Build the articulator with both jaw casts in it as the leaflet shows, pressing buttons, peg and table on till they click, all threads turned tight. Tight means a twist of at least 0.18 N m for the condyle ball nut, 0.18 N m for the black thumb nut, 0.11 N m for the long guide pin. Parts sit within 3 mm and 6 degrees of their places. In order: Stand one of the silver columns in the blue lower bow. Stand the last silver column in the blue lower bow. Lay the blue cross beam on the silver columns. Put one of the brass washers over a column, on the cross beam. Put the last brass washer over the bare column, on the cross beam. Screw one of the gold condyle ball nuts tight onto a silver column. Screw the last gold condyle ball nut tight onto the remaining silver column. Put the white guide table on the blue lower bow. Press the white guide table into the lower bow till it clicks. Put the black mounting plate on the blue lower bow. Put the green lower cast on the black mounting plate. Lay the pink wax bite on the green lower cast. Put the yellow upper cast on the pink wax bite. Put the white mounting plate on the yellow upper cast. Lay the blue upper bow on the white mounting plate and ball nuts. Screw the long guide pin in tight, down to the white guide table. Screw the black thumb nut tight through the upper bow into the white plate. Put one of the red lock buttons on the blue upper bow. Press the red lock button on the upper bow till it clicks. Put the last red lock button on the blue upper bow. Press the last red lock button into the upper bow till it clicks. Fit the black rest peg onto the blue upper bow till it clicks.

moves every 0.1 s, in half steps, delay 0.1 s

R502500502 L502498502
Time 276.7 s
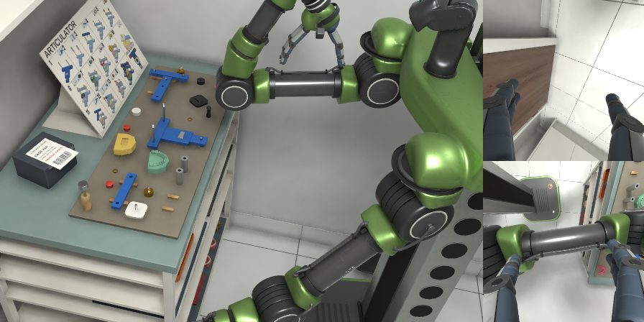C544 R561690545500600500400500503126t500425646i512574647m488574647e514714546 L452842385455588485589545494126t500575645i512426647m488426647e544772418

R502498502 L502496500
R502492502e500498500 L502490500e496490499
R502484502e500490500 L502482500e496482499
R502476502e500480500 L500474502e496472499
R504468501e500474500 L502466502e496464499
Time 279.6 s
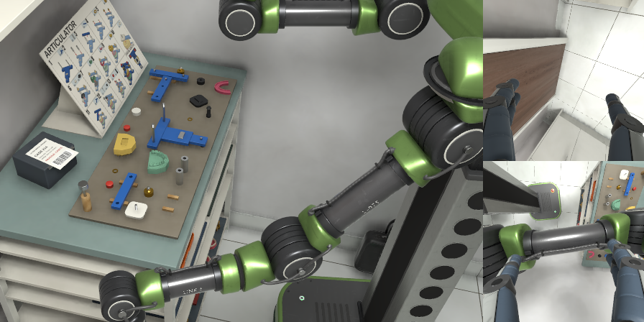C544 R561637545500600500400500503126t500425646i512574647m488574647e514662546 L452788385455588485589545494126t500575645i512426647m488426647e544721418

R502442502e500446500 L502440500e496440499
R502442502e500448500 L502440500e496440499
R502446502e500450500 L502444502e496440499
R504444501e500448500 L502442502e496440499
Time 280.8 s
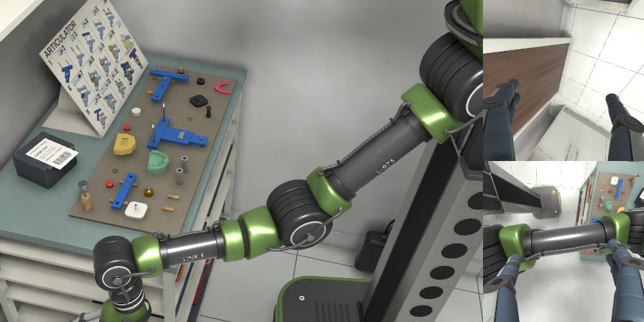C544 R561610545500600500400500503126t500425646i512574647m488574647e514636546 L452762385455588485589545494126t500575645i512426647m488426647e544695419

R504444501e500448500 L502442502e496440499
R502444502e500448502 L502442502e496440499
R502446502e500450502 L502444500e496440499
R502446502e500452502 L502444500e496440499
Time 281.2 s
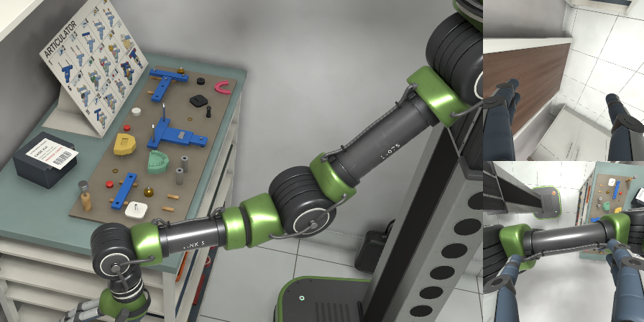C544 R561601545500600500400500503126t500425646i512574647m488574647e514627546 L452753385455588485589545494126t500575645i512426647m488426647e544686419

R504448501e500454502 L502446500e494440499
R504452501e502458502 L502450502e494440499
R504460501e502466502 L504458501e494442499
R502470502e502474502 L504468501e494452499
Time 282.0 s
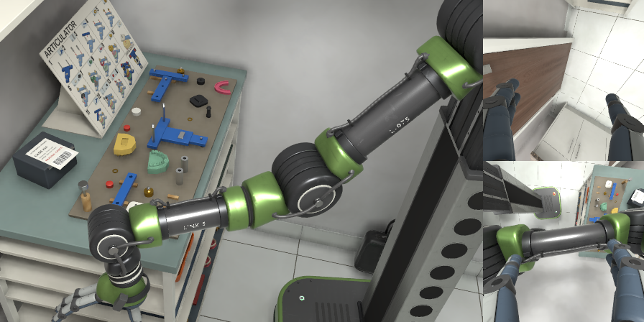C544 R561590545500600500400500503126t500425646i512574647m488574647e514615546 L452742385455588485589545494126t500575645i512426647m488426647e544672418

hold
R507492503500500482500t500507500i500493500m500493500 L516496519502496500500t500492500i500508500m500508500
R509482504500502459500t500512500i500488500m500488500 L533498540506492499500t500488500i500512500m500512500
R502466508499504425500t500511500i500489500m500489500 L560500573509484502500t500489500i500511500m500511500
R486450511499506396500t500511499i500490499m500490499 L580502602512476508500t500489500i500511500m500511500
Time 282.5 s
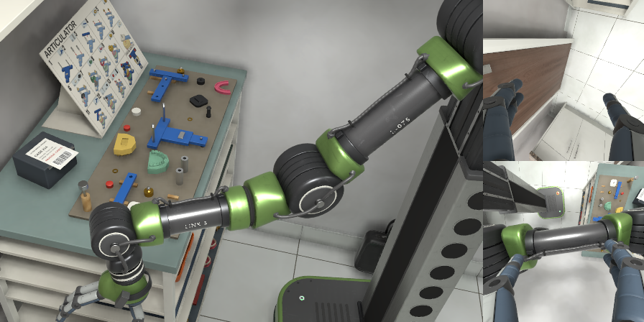C544 R561589545508600500400508503118t500431646i512567647m488567647e515617546 L454742387455588485589545496118t500568646i512433647m488433647e546674419

R456436513495506370500t500511500i500489500m500489500 L599506622516468517500t500489500i500511500m500511500
R424432516495506356500t500511500i500489500m500489500 L609506632521464522500t500489500i500511500m500511500
R391442519494506352500t500512500i500488500m500488500 L614508638527460521500t500489500i500511500m500511500
R365458520492506353500t500511500i500489500m500489500 L614506638533458513500t500489500i500511500m500511500
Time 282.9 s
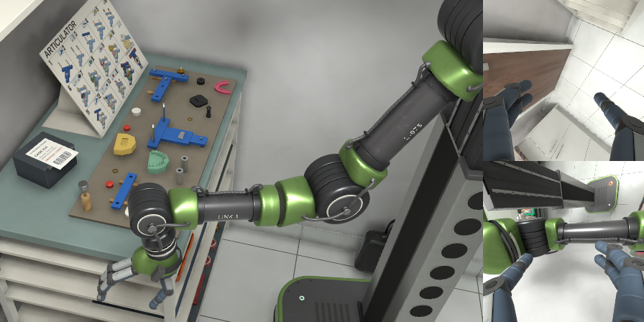C544 R558580547565576498425565505091t500445646i512554647m488554647e519634549 L467743404452586484585550513091t500555646i512446647m488446647e564687428

R349484521491506357500t500511500i500489500m500489500 L614508636538456504500t500489500i500511500m500511500
R340510525491508361500t500511500i500488500m500488500 L612508636542456493500t500489500i500511500m500511500
R343542531490508363500t500512500i500488500m500488500 L610508636542456487500t500489500i500512500m500512500
R350566535488510366500t500512500i500488500m500488500 L608508637543456481500t500488500i500512500m500512500
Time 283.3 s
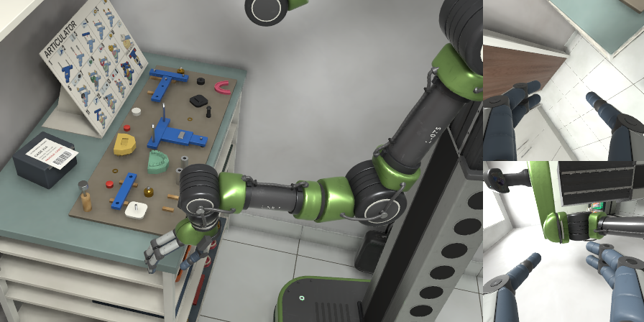C544 R536574550600506493494600503065t500458646i512541647m488541647e531657551 L484744426450586488576550541066t500542646i512459647m488459647e584694434

R360590542487510370500t500512500i500488500m500488500 L610506636540456475500t500488500i500512500m500512500
R368606544486510376500t500505499i500496499m500496499 L610506634536456468500t500495499i500504499m500504499
R374622545486510384500t500519494i500485496m500485496 L608506635529458455500t500481494i500515496m500515496
R383634545485510391500t500504499i500497499m500497499 L603506632521460445500t500496499i500503499m500503499
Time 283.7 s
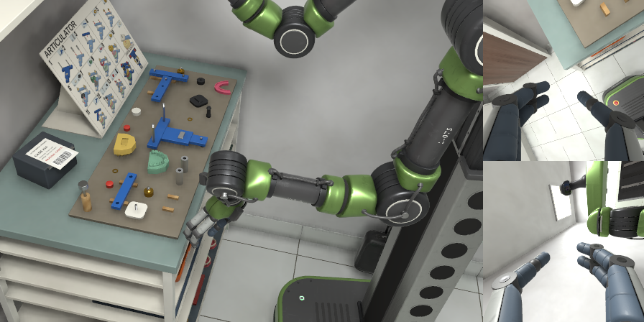C544 R512584556578438490562578496039t500471646i512528647m488528647e552678553 L501746447462593497567530568040t500529646i512472647m488472647e597696437

R391644545485508397500t500517495i500487497m500487497 L593504622511466443500t500483495i500514497m500514497
R399654546484508403500t500496503i500503502m500503502 L579504606504472448500t500505503i500498502m500498502
R411660545483508408500t500494503i500503502m500503502 L562502583500480463500
R422664545484510411500t500491503 L545500558501486477500
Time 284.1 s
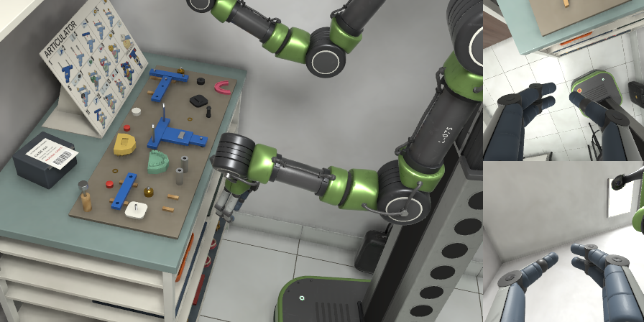C544 R492605563530405494594531488017t500484642i512519645m488519645e573690552 L517747467490600499557506582018t500517643i512481645m488481645e597696438

R432666545484510413500 L530498535t500504501
R438666548485510417500 L517500515501496496500
R436658554483510418500
R427646562481510418500
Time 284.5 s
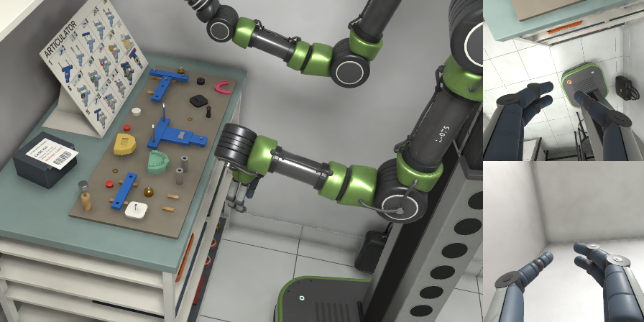C544 R478631571483402502597483482031t500475645i512524647m488524647e589695550 L523747475500600499552500585031t500525646i512476647m488476647e597696438

R423640571479512417500
R425642579478512415500
R439648580476514415500 L500498500
R456656581476514413500
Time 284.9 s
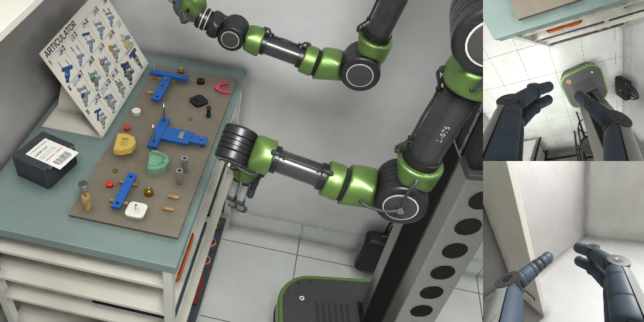C544 R465655581442420513578441480031t500475645i512524647m488524647e595696550 L523747475500600499552500585032t500525646i512476647m488476647e597696439

R477660578470514414500
R497664576461514418500
R519662570441518431500
R536658564418524441500
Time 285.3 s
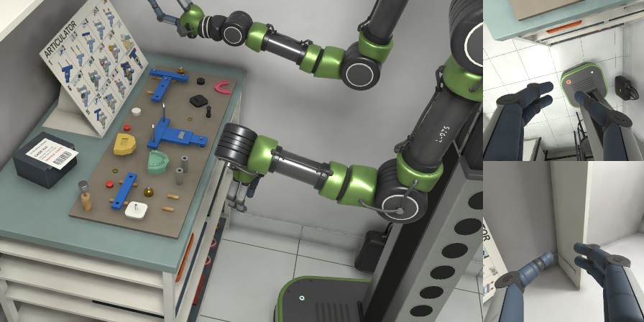C544 R458681594414457528542410487031t500475645i512524647m488524647e596696551 L523747475500600500552500585032t500525646i512476647m488476647e597696439

R551652551400532451500
R563648536391538457500
R575644515386544461500
R585638495386550461500
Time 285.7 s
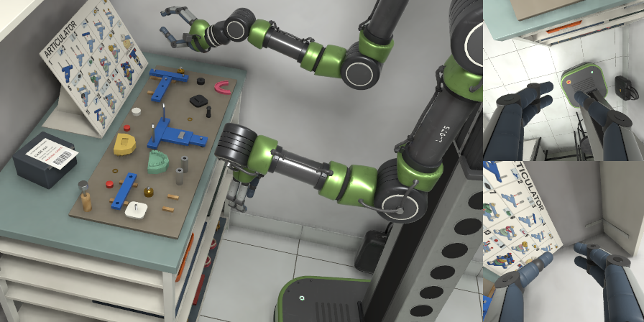C544 R465707604414502551515406530031t500475645i512524647m488524647e596696551 L523747475500600500552500585032t500525646i512476647m488476647e597696439

R594628472387554458500
R602616452391554455500
R608602432394554453500
R613586417397554448500
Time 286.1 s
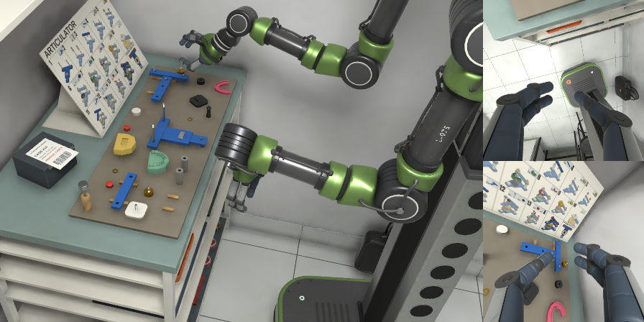C544 R479730602436554555513437577031t500475645i512524647m488524647e596696552 L523747475500600500552500585032t500525646i512476647m488476647e597696439

R617566406404550442500
R617546404412546441500
R608524412427538444500
R594510423440528449500
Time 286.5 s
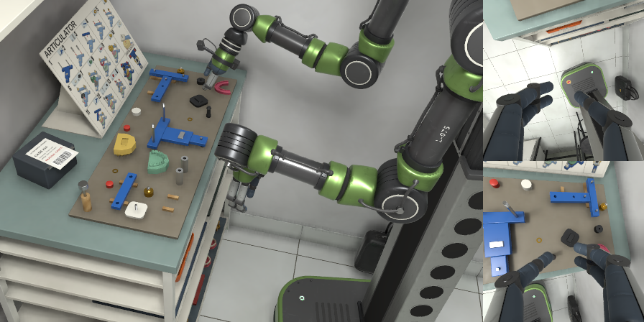C544 R498743588470591528525479594031t500475645i512524647m488524647e597696552 L523747475500600500552500585032t500525646i512476647m488476647e597696439

R576500443457520460500
R555498460470512472500
R534496477482506483500
R518498486
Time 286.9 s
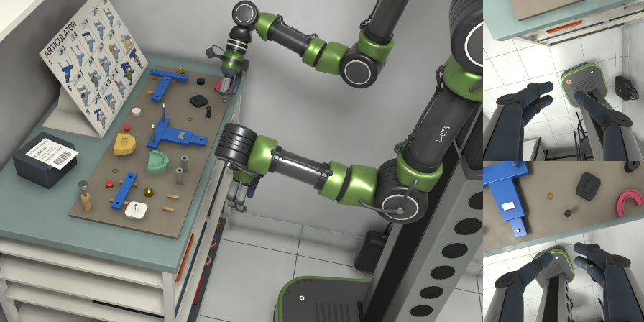C544 R512745578496600504535498594031t500475645i512524647m488524647e597696553 L523747475500600500552500585032t500525646i512476647m488476647e597696439

hold
R504498497500500498500
hold
R502498500
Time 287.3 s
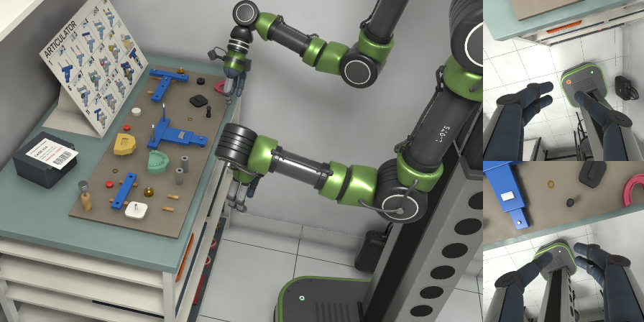C544 R514745576500600500536500593031t500475645i512524647m488524647e597696553 L523747475500600499552500585032t500525646i512476647m488476647e597696439

hold
hold
hold
R504498499 L504498497
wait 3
L502498500
R502492498e498492500 L502492500e500492500
R502484498e498484500 L502484500e500484500
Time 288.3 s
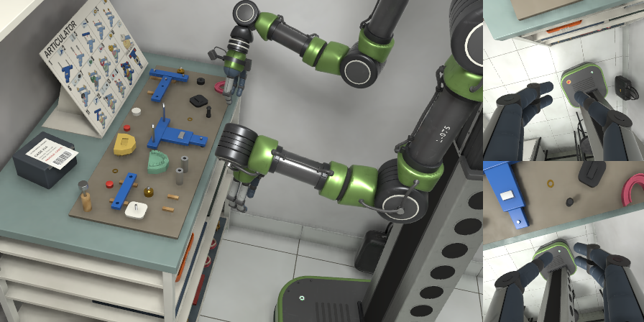C544 R514745576500600500536500593031t500475645i512524647m488524647e597696553 L523747475500600500552500585032t500525646i512476647m488476647e597696438

R502480498e498480500 L502480500e500482500
hold
hold
R502496500
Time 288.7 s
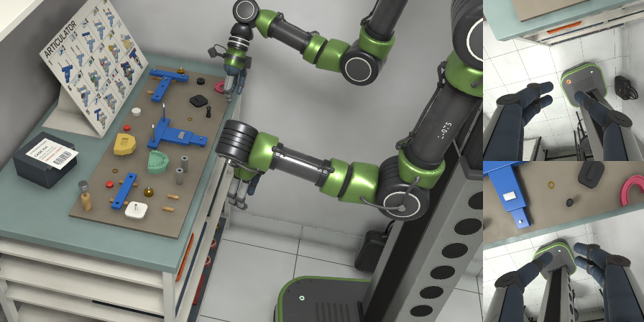C544 R514742576500600500536500593031t500475645i512524647m488524647e597693553 L523744475500600500552500585032t500525646i512476647m488476647e597694438

hold
hold
B501500499
B508497495
B519493488
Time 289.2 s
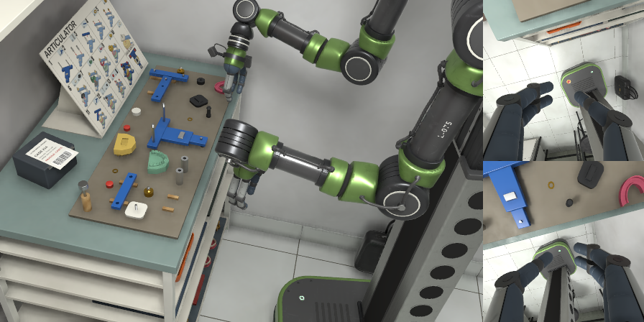C544 R514742576500600500536500593031t500475645i512524647m488524647e597693553 L523744475500600500552500585032t500525646i512476647m488476647e597694439

B531489481
B540486475
B547483471
B551481469
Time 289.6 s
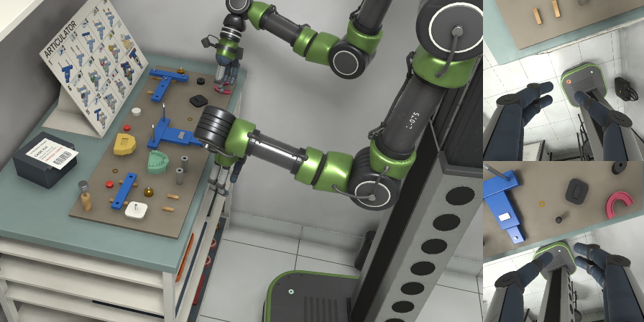C544 R506742588500600501542500591031t500475645i512524647m488524647e588693559 L509744487500600500557500582032t500525646i512476647m488476647e583694445

B551481469
B548483470
B542485473
B533488479
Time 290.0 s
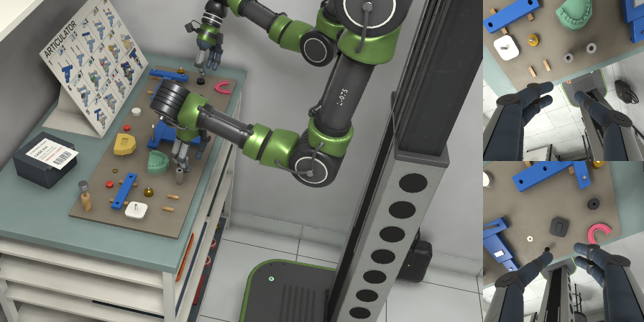C544 R493743608500600500550500587031t500475645i512524647m488524647e574693571 L486745507500600499565500576032t500525646i512476647m488476647e558694458

B523492486
B511496493
hold
hold
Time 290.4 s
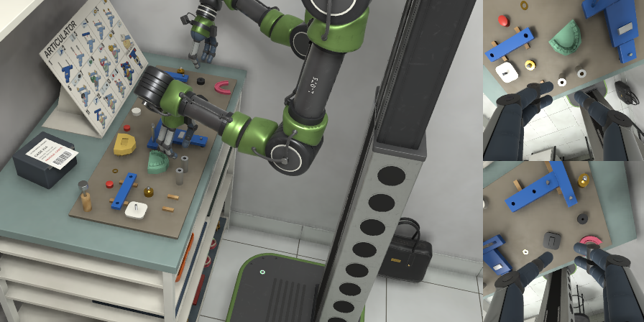C544 R489743616500600500553500585031t500475645i512524647m488524647e567693577 L479745515500600499567500574032t500525646i512476647m488476647e546694465

hold
hold
hold
hold
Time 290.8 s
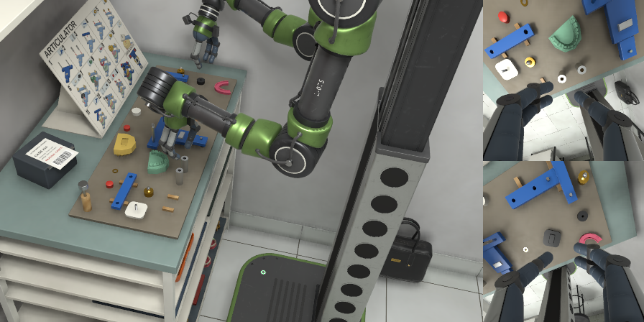C544 R491742615500600500553500585031t500475645i512524647m488524647e567693577 L480744514500600500567500574032t500525646i512476647m488476647e546694465

L500500500
hold
hold
hold
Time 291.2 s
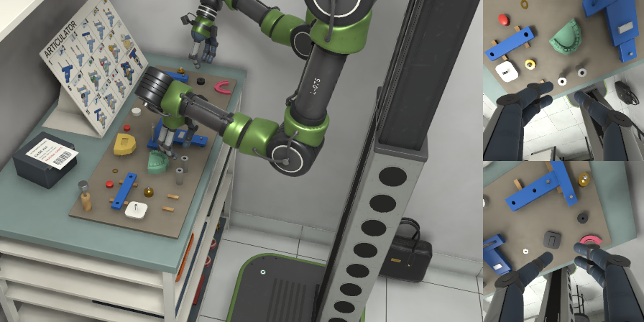C544 R490742616500600500553500585031t500475645i512524647m488524647e567693577 L480744515500600499567500574032t500525646i512476647m488476647e546694465

hold
hold
R504502481 L502512498
R507504456 L503526495
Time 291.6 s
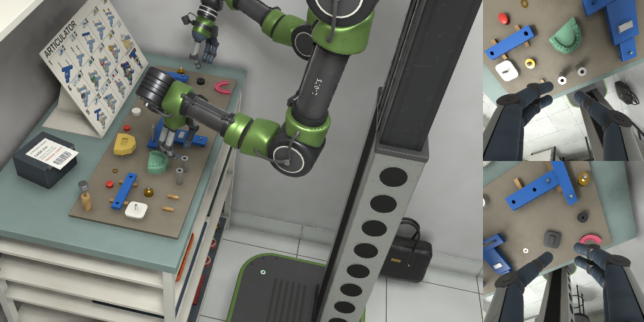C544 R490742616500600500553500585031t500475645i512524647m488524647e567693577 L480744515500600499567500574032t500525646i512476647m488476647e546694465

R516508419 L505542495
R520510390 L507550492
R522512381500498500500 L505546493502498500500
R519512386 L505536493
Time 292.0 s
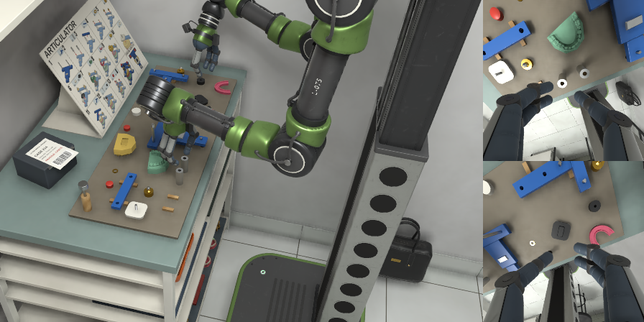C544 R492744603500600501553499585031t500475645i512524647m488524647e572694572 L480751514500600499567500574032t500525646i512476647m488476647e546694465

R514508409 L503522495
R511506434
R507502464 L502504500
R505500483
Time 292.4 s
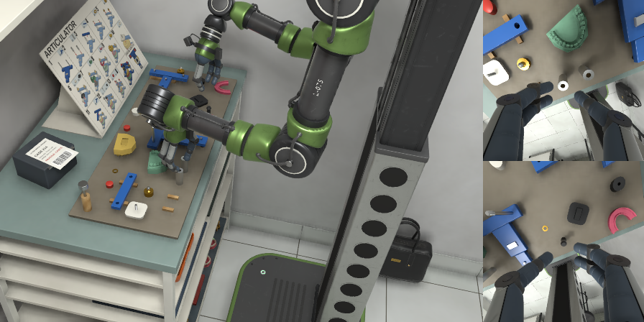C544 R494745589501600501552499585031t500475645i512524647m488524647e581694567 L480755513501600500567499575032t500525646i512476647m488476647e547694464

hold
hold
hold
L502514500
L502530500498500502500
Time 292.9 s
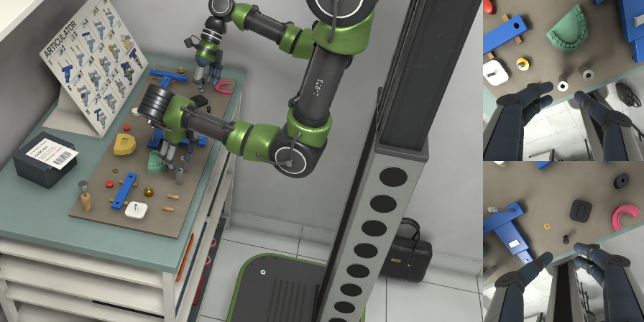C544 R494745588500600500552500585031t500475645i512524647m488524647e582694567 L480755513500600500567500575032t500525646i512476647m488476647e547694464

L502544500
L502550500
L502544500
L502534500
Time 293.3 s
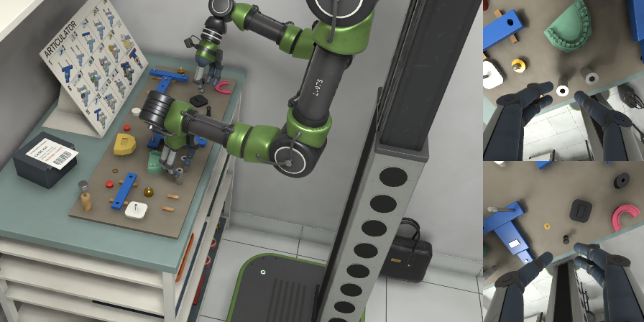C544 R494745588500600500552500585031t500475645i512524647m488524647e582694567 L480760514500600499567501575032t500525646i512476647m488476647e547694464

L502520500
hold
hold
Lt500495500i500504500m500504500
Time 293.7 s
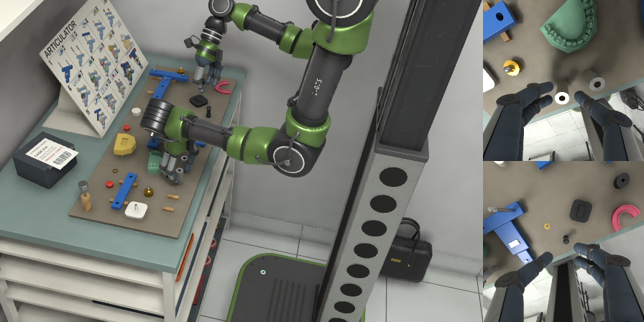C544 R494745588500600500552500585031t500475645i512524647m488524647e582694567 L481765514500600499567501575032t500525646i512476647m488476647e546694465

Lt500488500i500511500m500511500
Lt500496499i500503499m500503499
Lt500497500i500503500m500503500
Lt500498500i500501500m500501500
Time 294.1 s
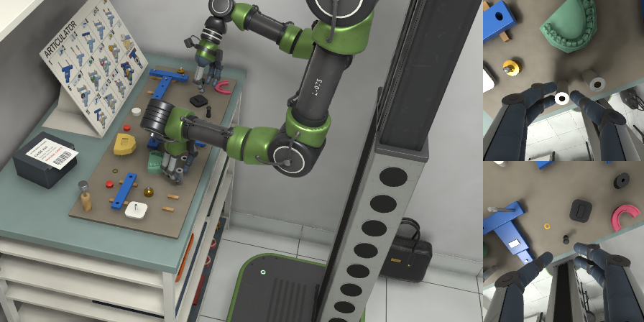C544 R494745588500600500552500585031t500475645i512524647m488524647e582694567 L481765514500600499567501575017t500517646i512483647m488483647e546694465

Lt500493498i500505499m500505499
Lt500497500i500503500m500503500
Lt500498499i500502499m500502499
Lt500495498i500505499m500504499
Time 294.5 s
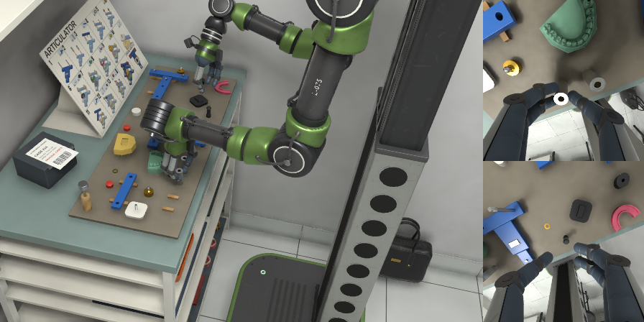C544 R494745588500600500552500585031t500475645i512524647m488524647e582694567 L481765514500600499567501575012t500514645i512484646m488485646e546694465

hold
Lt500496499i500503499m500502499
Lt500495498i500504498m500503499
Lt500494498i500505498m500504499
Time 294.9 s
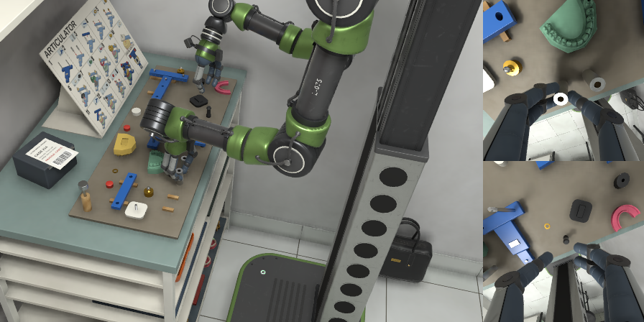C544 R494745588500600500552500585031t500475645i512524647m488524647e582694567 L481765514500600499567501575010t500513644i512485646m488487646e546694465

Li500506498
Lt500494498m500505499
Lm500505498
Lt500494498i500506498
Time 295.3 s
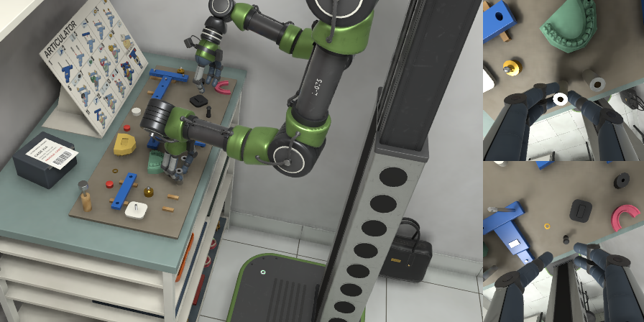C544 R494745588500600500552500585031t500475645i512524647m488524647e582694567 L481765514500600499567501575009t500513644i512485646m488487646e546694465

L500496500
L500482500
L500462500
L497446507500504500500
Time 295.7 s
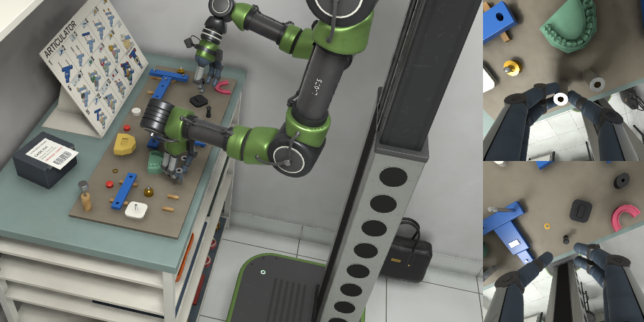C544 R494745588500600500552500585031t500475645i512524647m488524647e582694567 L480764514500600499567501575009t500513644i512486646m488487646e546694465

L490436520500506500500
L470430553502514500500
L450426586502520500500
L434426614500528500500
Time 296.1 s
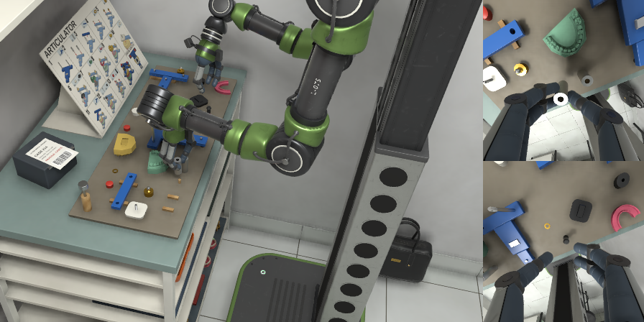C544 R494745588500600500552500585031t500475645i512524647m488524647e582694567 L479755517499600500569501573009t500513644i512486646m488487646e544694466

L425432628500530498500
L427444628500528498500
L434456616502524500500
L451470590502518500500
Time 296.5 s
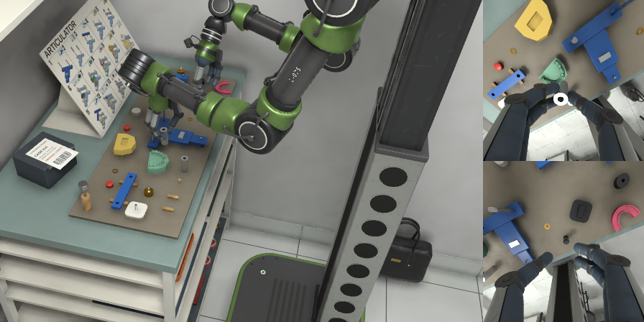C544 R494745588500600500552499585031t500475645i512524647m488524647e582694567 L467745535500600500579500561009t500513644i512486646m488487646e526689478

L466480562t500492497i500507497m500505498
L481488535t500494498i500506498m500504499
hold
L499496504500502502500
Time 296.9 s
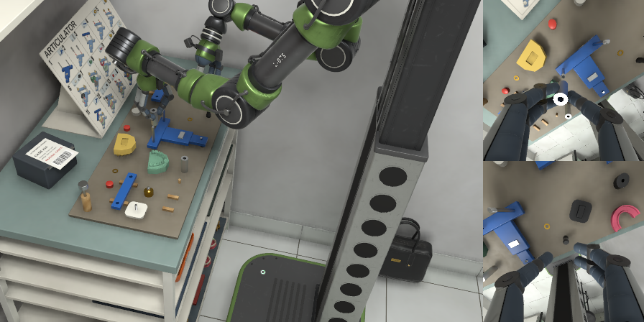C544 R494745588500600500552500585031t500475645i512524647m488524647e582694567 L460741548501600500583499555009t500513644i512486646m488487646e516682488

Lm500505498
hold
hold
hold
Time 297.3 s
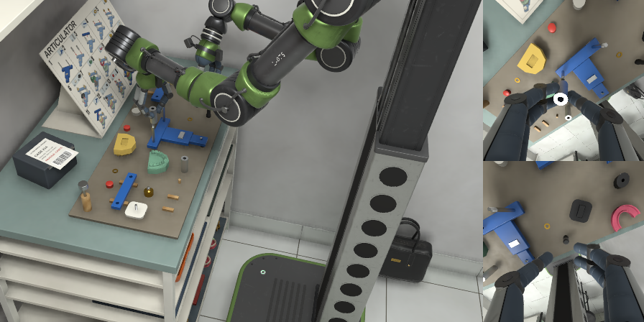C544 R494745588500600500552500585031t500475645i512524647m488524647e582694567 L460741548500600500584500554009t500513644i512486646m488487646e515682488

L499504504497500505500
L498508511493500508500
L499514513491500508500
L500518508
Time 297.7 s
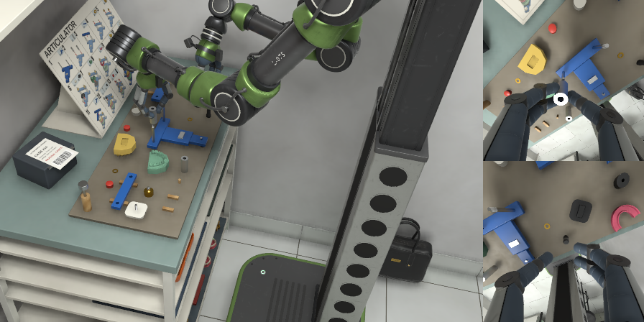C544 R494745588500600500552500585031t500475645i512524647m488524647e582694567 L459742549498600499584502554009t500513644i512486646m488487646e515682489

L501518504
L500518500
hold
hold
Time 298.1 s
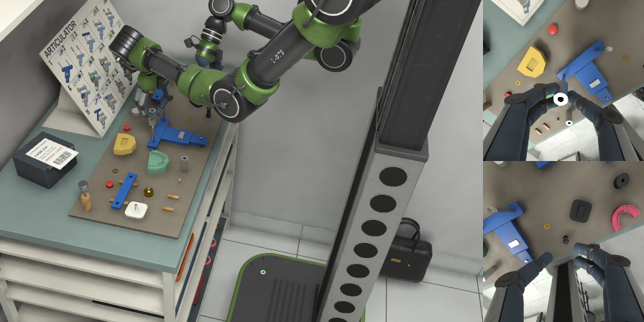C544 R494745588500600500552500585031t500475645i512524647m488524647e582694567 L459745550496600496584505554009t500513644i512486646m488487646e515681491

hold
hold
L504514497
L504530497
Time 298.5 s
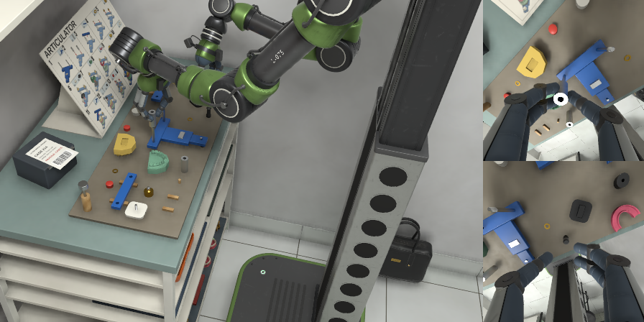C544 R494745588500600500552500585031t500475645i512524647m488524647e582694567 L459746550496600496584506554009t500513644i512486646m488487646e515681491

L504548497
L502558500
L502562500
L502560498
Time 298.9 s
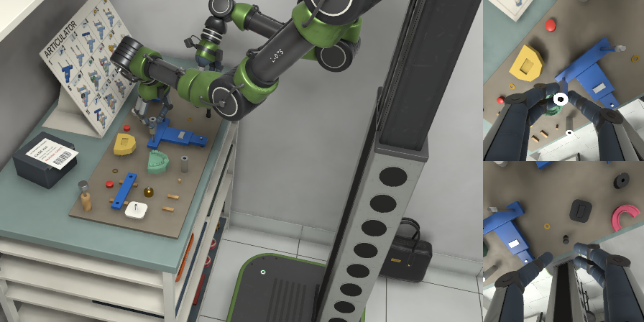C544 R494745588500600500552500585031t500475645i512524647m488524647e582694567 L459753550496600496584505554009t500513644i512486646m488487646e514680491

L504548497t500492497i500507498m500506498
L504534497t500491496i500508497m500507497
Lt500494498i500506498m500505498
L502508498
